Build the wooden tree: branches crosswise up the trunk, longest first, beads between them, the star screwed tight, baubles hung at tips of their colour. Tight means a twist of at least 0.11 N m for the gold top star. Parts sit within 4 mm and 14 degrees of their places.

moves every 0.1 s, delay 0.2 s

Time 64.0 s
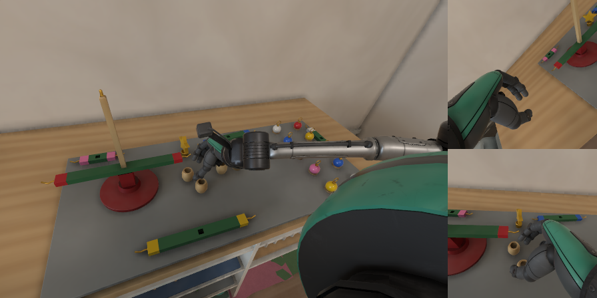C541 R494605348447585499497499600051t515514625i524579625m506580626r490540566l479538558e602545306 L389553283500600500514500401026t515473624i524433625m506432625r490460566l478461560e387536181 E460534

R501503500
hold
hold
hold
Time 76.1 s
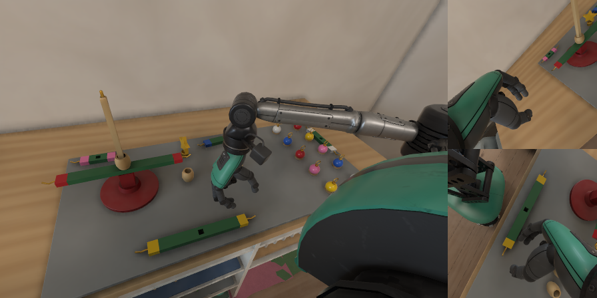C541 R523603327555583505422554468050t515514624i523579625m507579625r490540566l479539559e594543315 L389553283500600500514500401026t515473624i524433625m506432625r490460566l478461560e387537181 E460534

R491499485488463508500e488507508
R490498486488465509500e488506508
R491498487488466509500e488505508
R492497488489468509500e489503507
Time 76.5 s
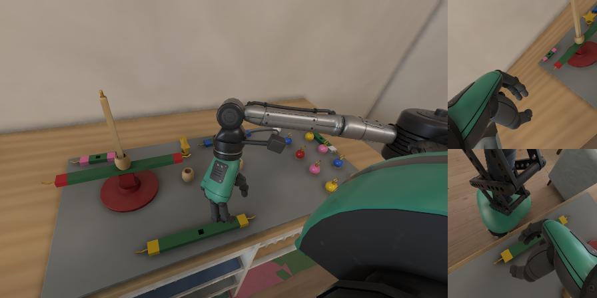C541 R518604321540590516451536420050t515514624i523579625m507579625r490540566l479539559e589547318 L389553283500600500514500401026t515473624i524433625m506432625r490460566l478461560e387536181 E460534

R492497489490471508500e489503507
R493497490490474508500e488500507
R493497491490476507500e489499507
R495497492492479507500e491500505
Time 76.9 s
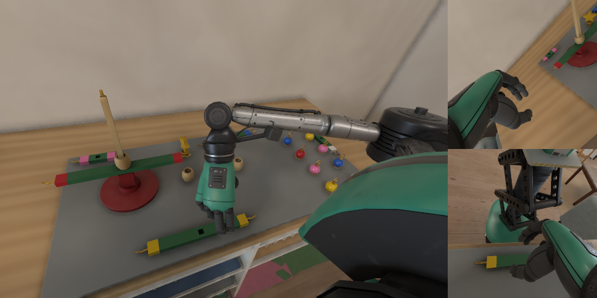C541 R514603316519597515491517402050t515514624i523579625m507579625r490540566l479539559e584548321 L389553283500600500514500401026t515473624i524433625m506432625r490460566l478461560e387536181 E460534

R496497492493482506500e492498505
R497497493494485505500e493498504
R497497495495488504500e494499503
R498498496496491503500e495500502
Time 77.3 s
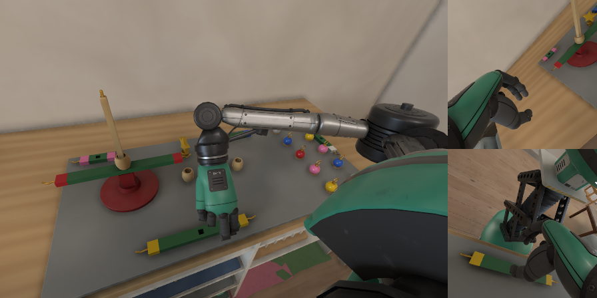C541 R511602312506600506522505403050t515514624i523579625m507579625r490540566l479539559e580548324 L389553283500600500514500401026t515473624i524433625m506432625r490460566l478461560e387536181 E460534

R499499498497494502500e497500502
R499500499
hold
R500499500500500500500
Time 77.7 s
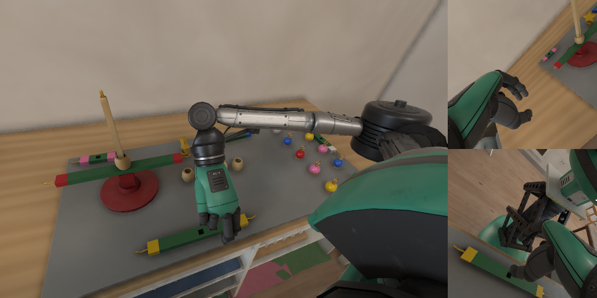C541 R510601310500600500536500407050t515514624i523579625m507579625r490540566l479539559e578547325 L389553283500600500514500401026t515473624i524433625m506432625r490460566l478461560e387536181 E460534

hold
hold
R494502500t500504500i500496500m499496500
R486505500i500498500m499498500r500500499
R474509499t500502500r500501500
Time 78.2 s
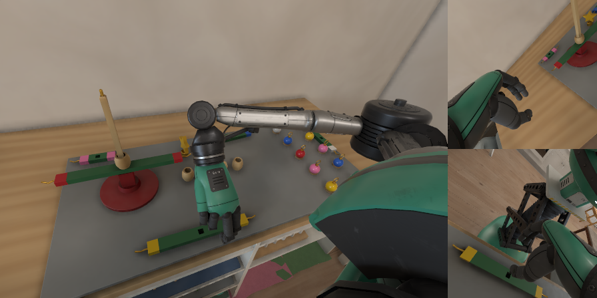C541 R510601310500600500536500407050t515514624i523579625m507579625r490540566l479539559e578547325 L389553283500600500514500401026t515473624i524433625m506432625r490460566l478461560e387536181 E460534

R465513499t500502500i500499500m500499500r500501500
R465516500500500499500t500506499i500496499m500496499r500500498l500501498
R471516500t500502500i500499500m500499500r500499500l500501500
R482513499t500499500l500500501
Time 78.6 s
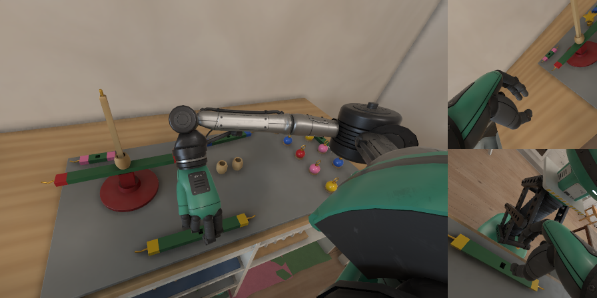C541 R499605309500600500536500407045t515517625i523577625m506577625r490541566l479539559e568552328 L389553283500600500514500401026t515473624i524433625m506432625r490460566l478461560e387536181 E460534

R492509499r500500501
R497505500
hold
R500500500
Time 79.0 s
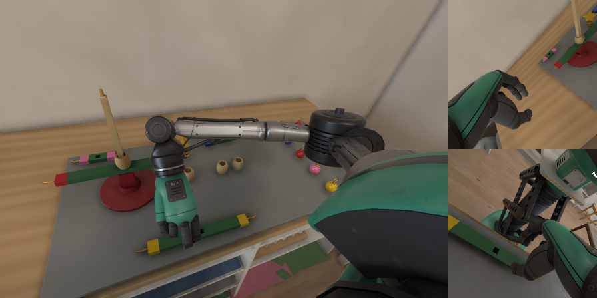C541 R491611309502600500536499407042t515519624i523575625m506576625r490540566l479539560e559556329 L389553282500600500514500401026t515473624i524433625m506432625r490460566l478461560e388536181 E460534

hold
R501500500
R501505501500501500500
R501511501
R501519501500501500500
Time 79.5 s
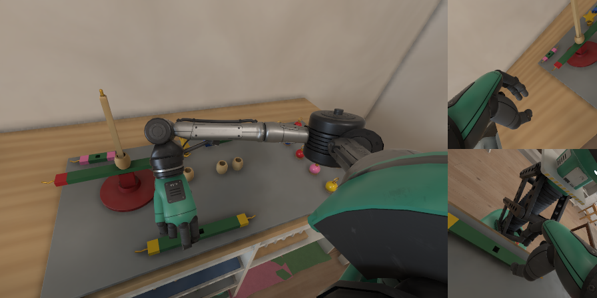C541 R491611310501600500536500407042t515518624i523576625m506576625r490540566l479539560e559557329 L389553283500600500514500401026t515473624i524433625m506432625r490460566l478461560e388536181 E460534

R501524501500501500500t500503500i500497500m500498500
R500521501t500505500i500495500m500495500e499503499
R500515500t500505500
R500507500t500504500i500495500m500495500
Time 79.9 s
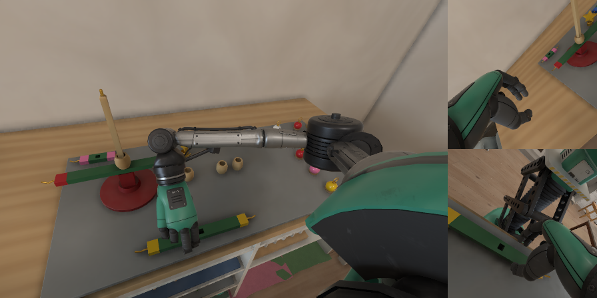C541 R491619310501600500534499406041t515519624i523575625m506575625r490540566l479539560e559559328 L389553282500600500514500401026t515473624i524433625m506432625r490460566l478461560e387536181 E460534

Rt500504500i500495500m500495500
Rt500504500i500495500m500495500
Rt500504500i500495500m500495500
Rt500499500i500495500m500495500
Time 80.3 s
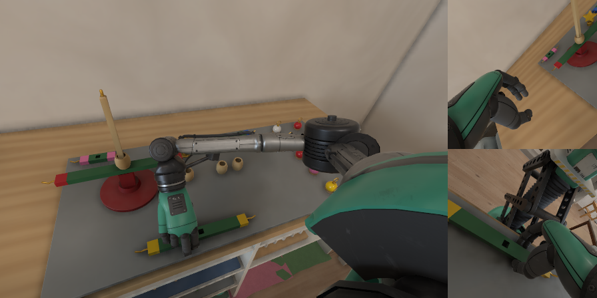C541 R491623310501600500534499406029t515524624i523568625m506569625r490540566l479539560e558560328 L389553283500600500514500401026t515473624i524433625m506432625r490460566l478461560e387536181 E460534

Rt500504499i500498499m500499499
Rt501511497i500497498m500497498r500500498l500501498
Rt501518495i499495498m500496497r500500497l501500497
Rm500494498r500500497l501501497
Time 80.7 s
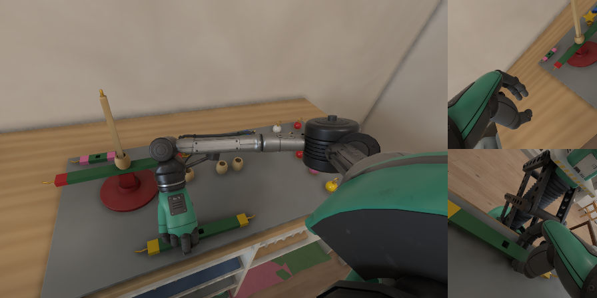C541 R491623310501600500534500406026t515524625i524564626m506565625r490540566l479539560e558560328 L389553283500600500514500401026t515473624i524433625m506432625r490460566l478461560e387536181 E460534

Rt501515496i499493498r500500497l501501497
Ri499492498m500493498r500500497
Rt501514497r500500497l500500498
R500499500r500500497l500500498
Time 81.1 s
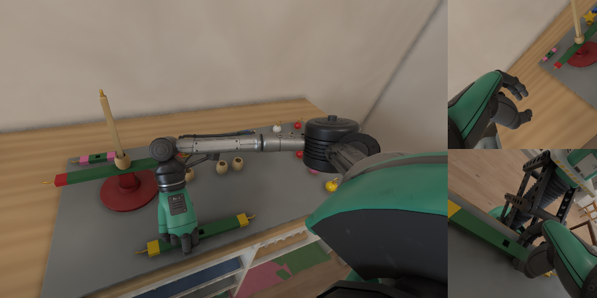C541 R491623310501600500534500406023t515528624i523566625m506566625r490540562l479540556e558560328 L389553283500600500514500401026t515473624i524433625m506432625r490460566l478461560e387536181 E460534

R500493500
R500484500r500501497l500501498
R499472503500502500500
R498462506500506500500
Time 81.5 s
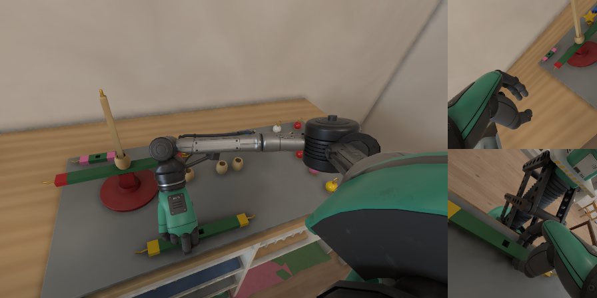C541 R491622310501600500534500406023t515527624i523565625m506566625r490540559l479540554e558559328 L389553283500600500514500401026t515473624i524433625m506432625r490460566l478461560e387536180 E460534

R495455514500511500500t502514496r499501499l500501499
R492452521499517499500
R490451526499521498500
R489451528500523499500r500502499e501481504
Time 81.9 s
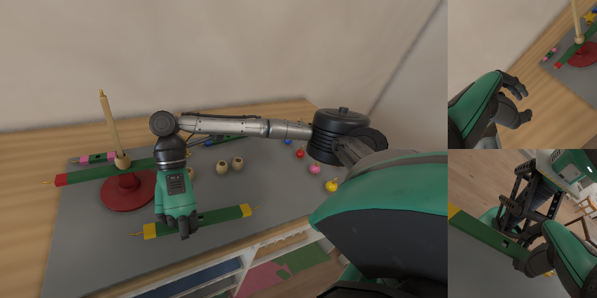C541 R490607313501600500526500403023t515527624i523565625m506566625r490541557l478541552e560555330 L389553283500600500514500401026t515473624i524433625m506432625r490460566l478461560e387536181 E460534

R489451529500523499500e500480504
R489451529500523499500
R489451528500523499500
R489451528500523499500
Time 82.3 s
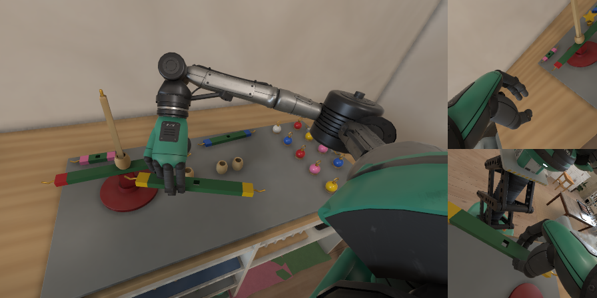C541 R485585325502600499493499400023t516527624i523565625m506566625r490543556l478542551e561547331 L389553283500600500514500401026t515473624i524433625m506432625r490460566l478461560e388536180 E460534

R490452528500523499500
R488453527500522499500
R483457525500522499500e485480503
R475462522500522499500
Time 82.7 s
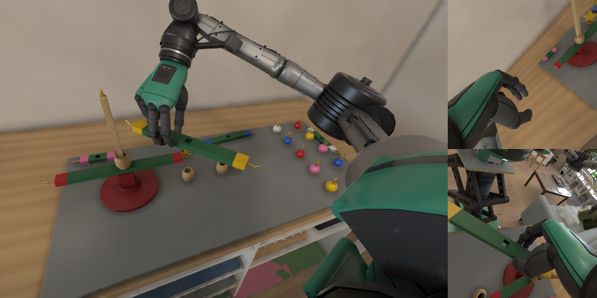C541 R481564337503600497460498409023t516527624i523565625m506566625r490543556l478542551e558541332 L389553283500600500514500401026t515473624i524433625m506432625r490460566l478461560e387536180 E460534

R464469518501523499500
R455475514501523499500
R449477512501523499500
R448479512501523500500
